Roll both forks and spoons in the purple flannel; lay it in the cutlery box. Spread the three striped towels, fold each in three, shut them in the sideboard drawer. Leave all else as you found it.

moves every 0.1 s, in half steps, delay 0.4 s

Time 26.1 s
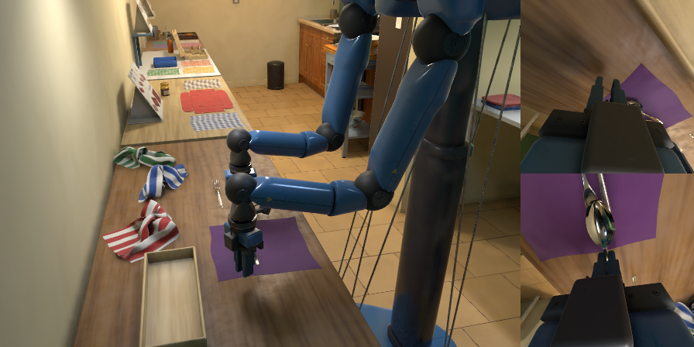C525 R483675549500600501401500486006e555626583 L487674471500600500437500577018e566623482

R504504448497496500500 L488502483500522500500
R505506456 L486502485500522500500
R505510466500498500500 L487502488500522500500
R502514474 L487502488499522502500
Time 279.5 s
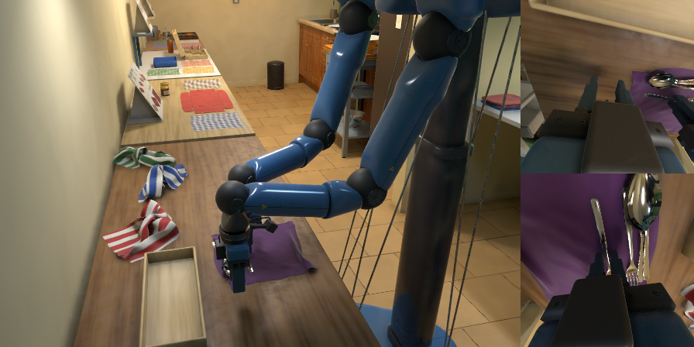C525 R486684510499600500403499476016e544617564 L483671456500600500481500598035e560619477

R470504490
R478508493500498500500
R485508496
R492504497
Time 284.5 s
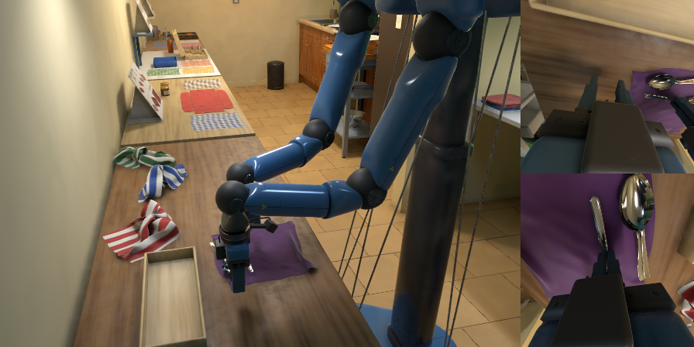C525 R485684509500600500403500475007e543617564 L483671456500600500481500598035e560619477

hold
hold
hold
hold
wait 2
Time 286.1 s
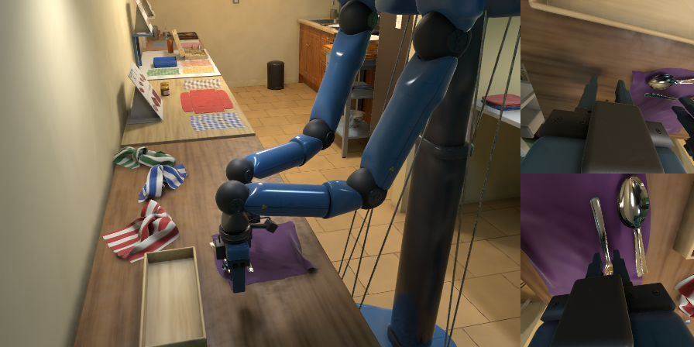C525 R485680509500600500403500476022e543617564 L483671456500600500481500598035e560619477

R468498486
R471502488500498500500
R474502491
R480502493
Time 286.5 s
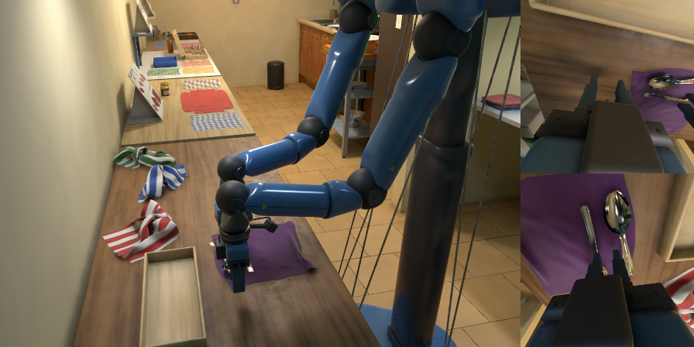C525 R478677505500600500404500472022e537612559 L483671456500600500481500598035e560619477

R488502496
hold
R499500502
hold
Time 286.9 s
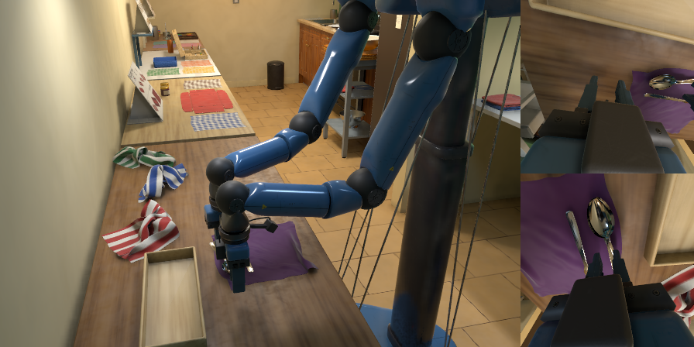C525 R472678503500600500404500471022e532608556 L483671456500600500481500598035e560619477

hold
R500504497500496500508
R499510494500494500500
R499514494500492500500
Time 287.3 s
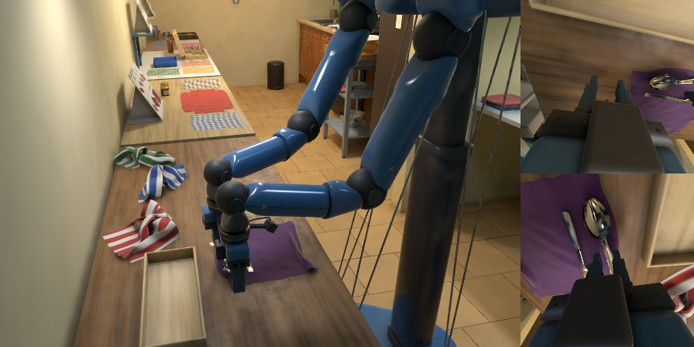C525 R471678503500600500404500471022e531607555 L483671456500600500481500598035e560619477

R499518494500490500500
R501520496500492500500
R501518498
R500516500
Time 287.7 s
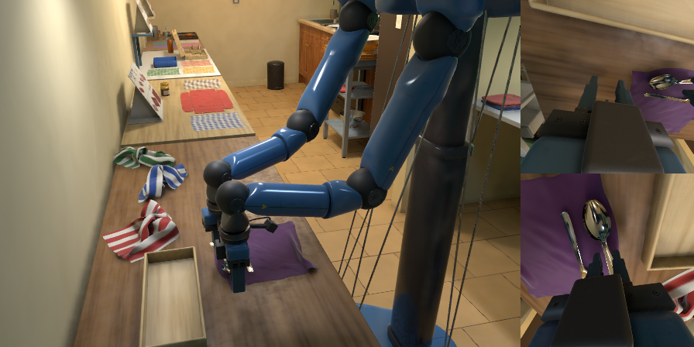C525 R471680502500600500405500468022e530607554 L483671456500600500481500598035e560619477

R500514500
R500510500
R500506500
R500502500
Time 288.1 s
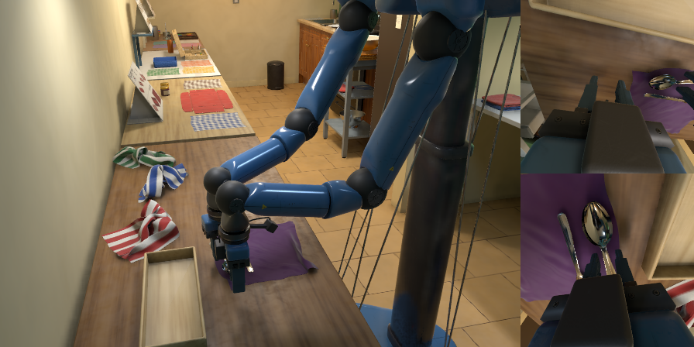C525 R471684502500600500407500464030e529605553 L483671456500600500481500598035e560619477

hold
hold
hold
R500500500500498500496
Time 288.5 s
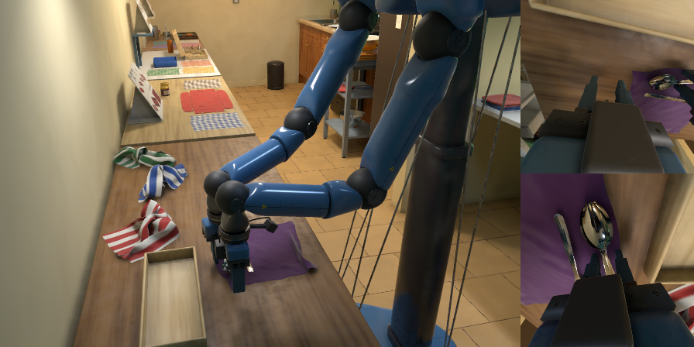C525 R471686502500600500407500464030e528604552 L483671456500600500481500598035e560619477

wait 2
R500498500500500500496
hold
R502500501500500500496
hold
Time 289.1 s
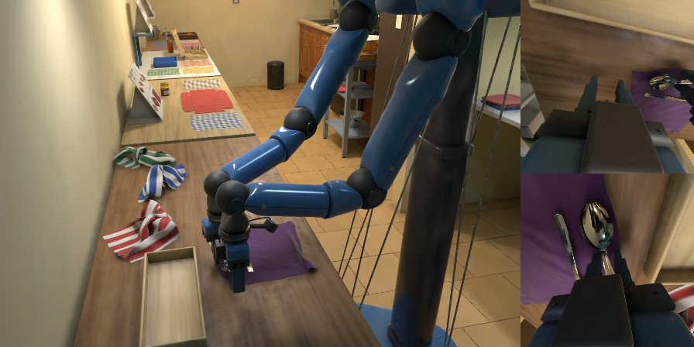C525 R471686502500600500407500463026e528604552 L483671456500600500481500598035e560619477

R500500500500500500496
hold
R500500500500500500496
hold
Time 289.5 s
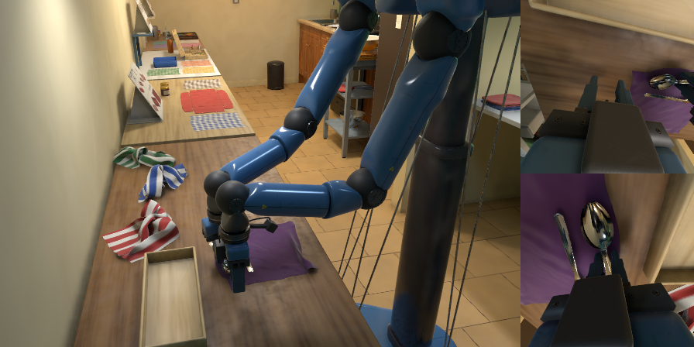C525 R471686502500600500407500463018e528604552 L483671456500600500481500598035e560619477

hold
R502502501500502500497
R502502501500502500497
R502502501500500500497
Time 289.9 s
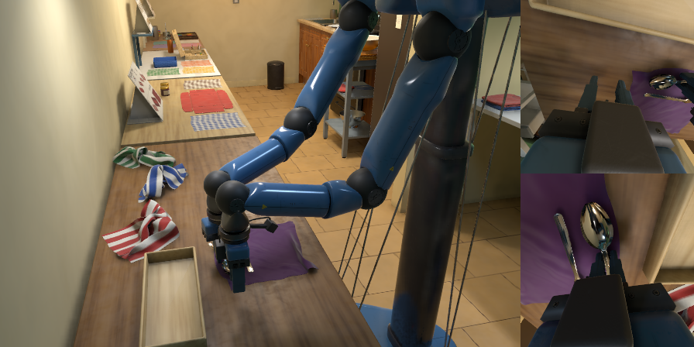C525 R471686502500600500407500463013e528604552 L483671456500600500481500598035e560619477

R502502501500500500497
R502502501500500500497
R502502501500500500497
R502502501498500499497
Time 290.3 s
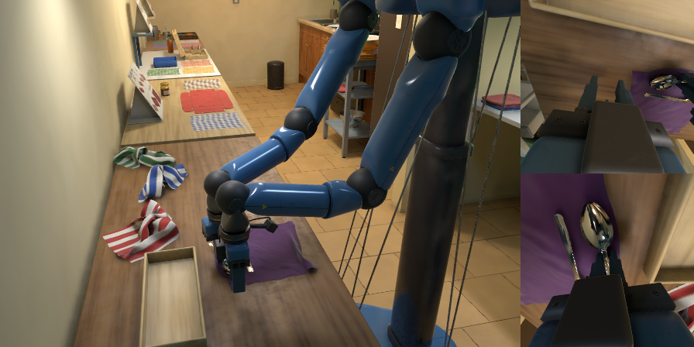C525 R471686502500600500407500464012e528604552 L483671456500600500481500598035e560619477

R502502501498500499497
R502504501500500500497
hold
R502504501501500498497
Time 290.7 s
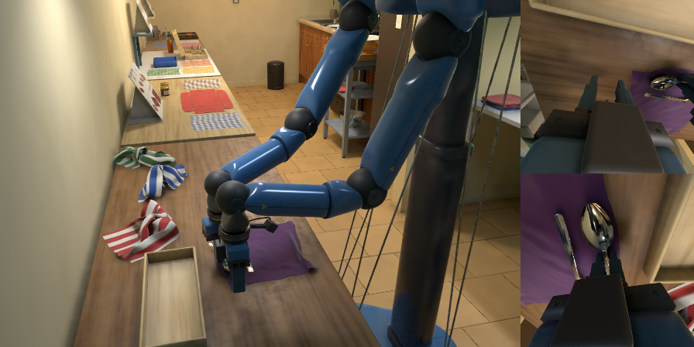C525 R471686502499600500407499464012e529605553 L483671456500600500481500598035e560619477

hold
hold
hold
hold
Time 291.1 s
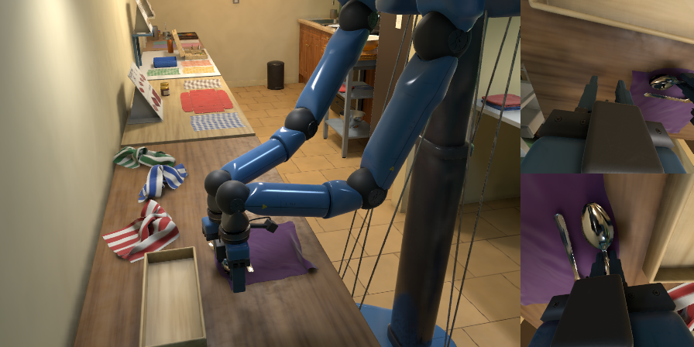C525 R471686502499600500407499464011e528604552 L484671456500600500481500598035e560619477

hold
hold
R500500500500500500497
hold
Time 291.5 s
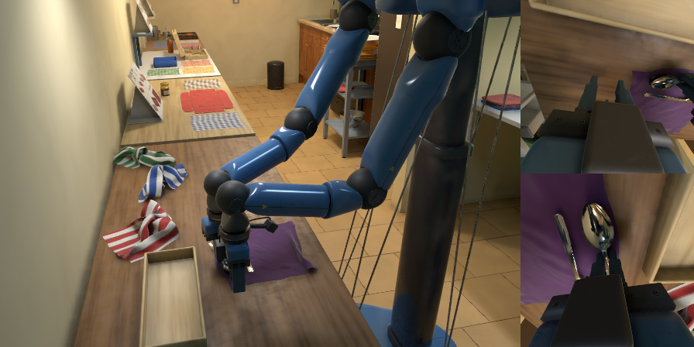C525 R471686502499600500407500464010e528604552 L484671456500600500481500598035e560619477

hold
hold
hold
hold
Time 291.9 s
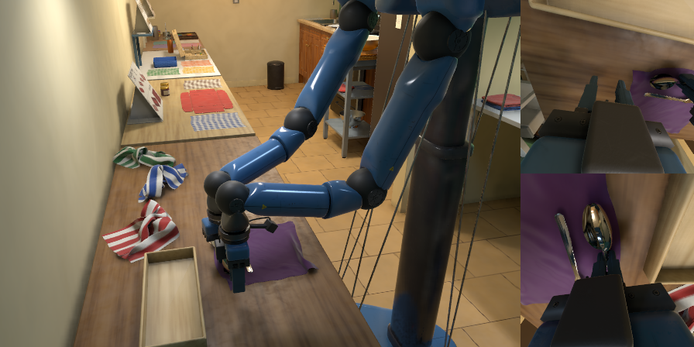C525 R471686502500600500407500464008e528604552 L483671456500600500481500598035e560619477

hold
R501496498
R503492500500500500497
R502488501
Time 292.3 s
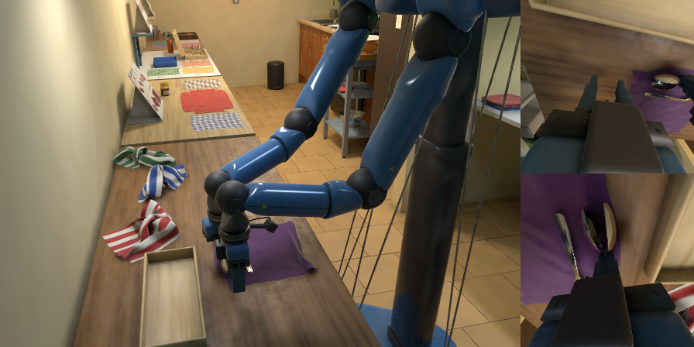C525 R471686502500600500407500464003e528604552 L483671456500600500481500598035e560619477

R502486501
R504484501497500500505
R504484501
R502488501500500500500
